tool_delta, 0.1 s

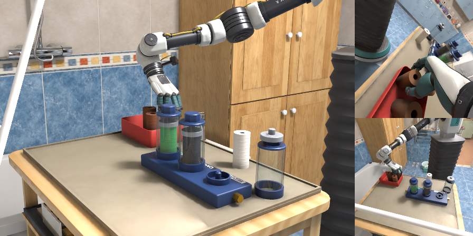R -28 347 1355, -2 100 0, 62 1 -78, 52, tips 15 13 124, 24 80 125, 6 80 126, -10 41 61, -22 40 55. Base. Camera 1244, 0 25 97, 100 0 0

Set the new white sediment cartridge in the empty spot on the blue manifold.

R500500498500500500499t500500500i500502500m500501500r500500502l500500502 B500500500
